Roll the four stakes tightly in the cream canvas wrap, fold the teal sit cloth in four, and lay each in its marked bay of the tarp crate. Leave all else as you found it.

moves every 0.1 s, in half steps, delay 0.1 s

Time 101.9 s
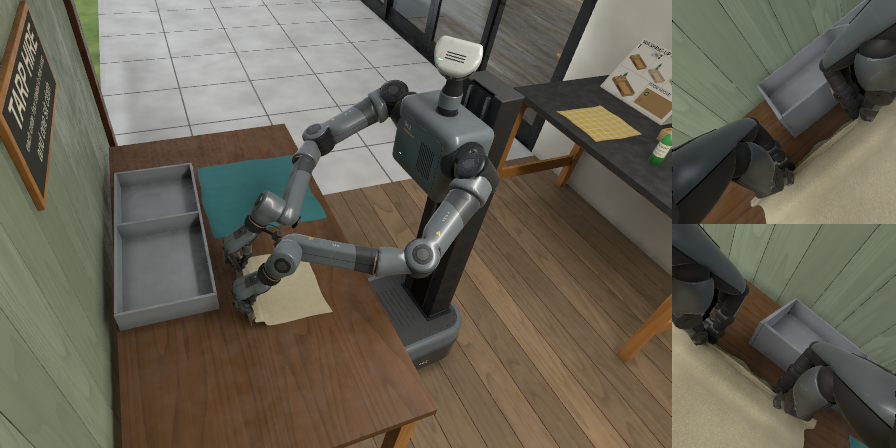C544 R448772480501600494407499462000t516539624i524551625m506549624r487548621e503719577 L459772446498600506597501525000t516461623i524450625m506450624r487452621e574724453

R501500503t500483500i502521501m500523502r498528501 Lt501518501i502476502m500474502r498475502
Rt500471501i503527500m500525502r497529500 Lt501529501i503471500m500471501r498475500
R502500501t500468501i502523499m500519500r498520499 L503500499t500530501m500478500
Rt500483500i501514498m500513499r499510499 Lt500516500i501487498r499490499
R504498502t500495499 L504498502t500505499r499493499
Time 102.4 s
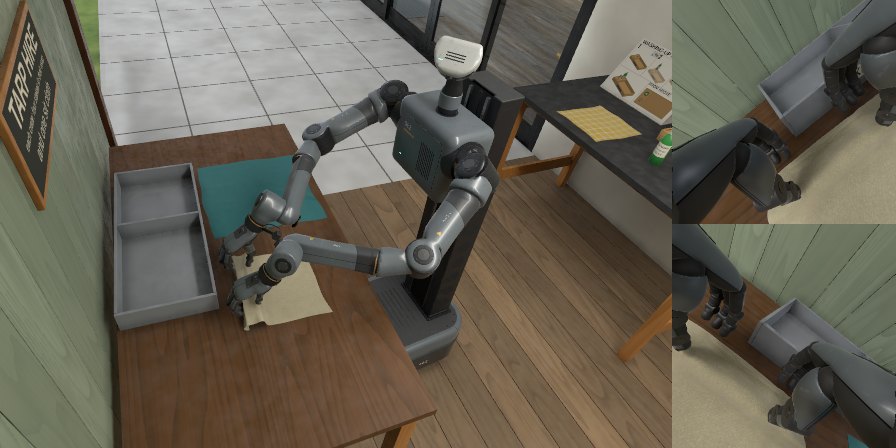C544 R448772481501600495407499462043t516516624i526576626m506575625r485578622e503719578 L460771446498600505597501525046t517484624i526423626m506421625r485424622e575724452

R506498501i500503500 L504498502i500498500
R505500503 L506500501
R505500503 L506500501
R508498502 L506500501
R508498502 L507500504
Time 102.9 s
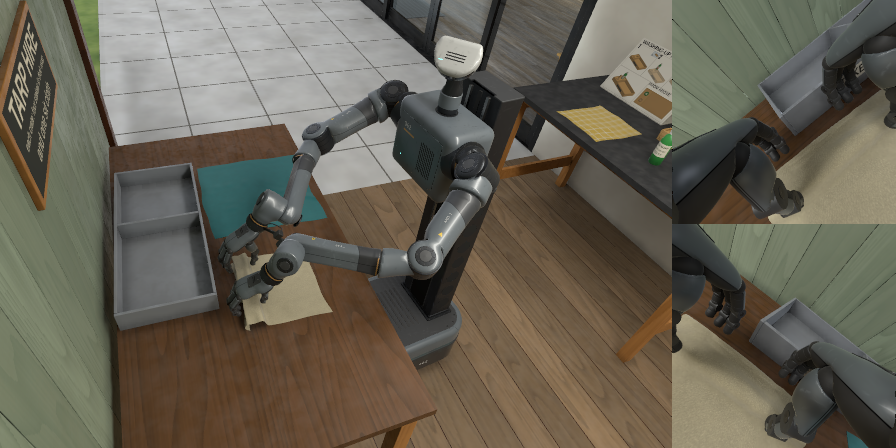C544 R449772482501600495407499462054t517512623i527582625m506582624r484582621e503720579 L461771446498600505597501525054t517489623i527418625m506418625r484417621e576725451

R505500503 L507500504
hold
hold
hold
R503506499 L502504501
R503510499 L502510501
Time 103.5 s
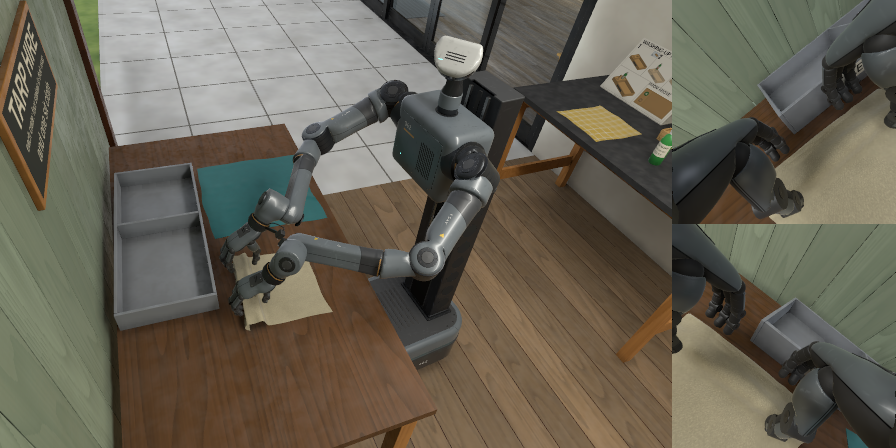C544 R450771482501600495407499462054t517512623i527582625m506582624r484582621e502720580 L462771447498600505597501525054t517489623i527418625m506418625r484417621e577725451

R502518501 L502518501
R502524501 L502524501
R502530501e503506499 L502528501
R503528499 L501528503e499502502
R501518498 L499520502e499500502
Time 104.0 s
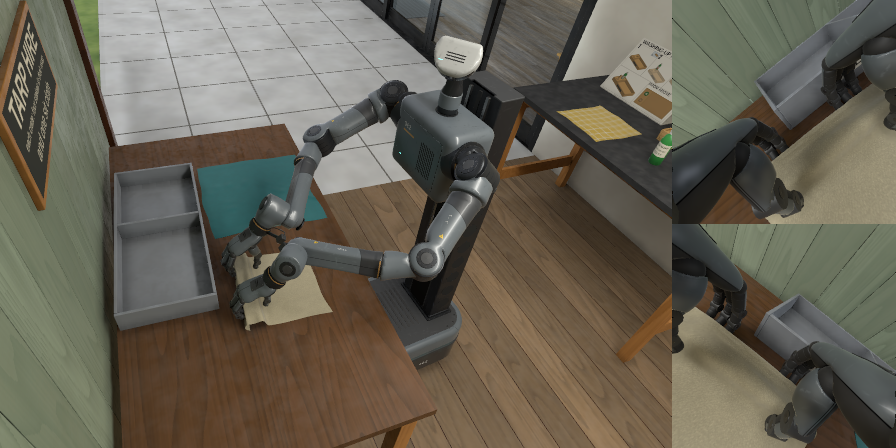C544 R451777482501600495407499462054t517512623i527582625m506582624r484582621e503722579 L462776447498600505597501525054t517489623i527418625m506418625r484417621e578727452

R500512500 L500512500502500501500
R500508500
R502502501498500499500 L500502500
hold
hold
